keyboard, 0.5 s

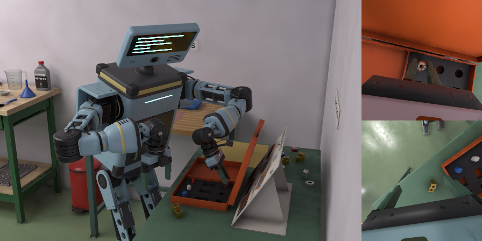R -90 732 1467, 0 100 1, 67 0 74, 110. L 190 803 1633, 47 87 -14, -29 0 -96, 24. Base. Camera 1739, 0 32 95, 100 0 0

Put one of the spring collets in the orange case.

L> f12 w1 x8
